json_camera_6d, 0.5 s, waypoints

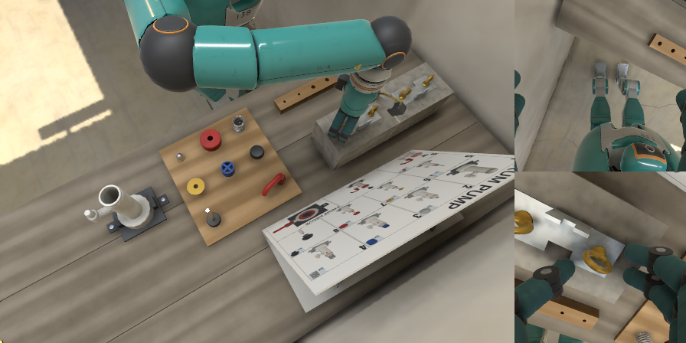R 190 -106 682, 2 35 94, -51 81 -30, 41, tips 0 -30 145, 12 28 146, -12 27 147. L 278 -471 595, 1 36 93, -61 75 -28, 126, tips 0 75 145, 12 -74 147, -12 -74 147. Camera 1568, -1 -36 -93
{"right": {"position": [0.190, -0.106, 0.682], "rotation": [0.863, 0.468, -0.191, -0.505, 0.811, -0.296], "gripper": 0.041, "thumb": [0.000, -0.030, 0.145], "index": [0.012, 0.028, 0.146], "middle": [-0.012, 0.027, 0.147]}, "left": {"position": [0.278, -0.471, 0.595], "rotation": [0.796, 0.562, -0.225, -0.605, 0.747, -0.277], "gripper": 0.126, "thumb": [0.000, 0.075, 0.145], "index": [0.012, -0.074, 0.147], "middle": [-0.012, -0.074, 0.147]}}

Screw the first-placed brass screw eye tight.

{"right": {"position": [0.190, -0.109, 0.668], "rotation": [0.964, 0.243, -0.107, -0.265, 0.904, -0.336], "gripper": 0.040, "thumb": [0.000, -0.028, 0.145], "index": [0.012, 0.028, 0.146], "middle": [-0.012, 0.028, 0.147]}, "left": {"position": [0.278, -0.471, 0.594], "rotation": [0.795, 0.563, -0.226, -0.607, 0.746, -0.276], "gripper": 0.126, "thumb": [0.000, 0.075, 0.145], "index": [0.012, -0.074, 0.147], "middle": [-0.012, -0.074, 0.147]}}
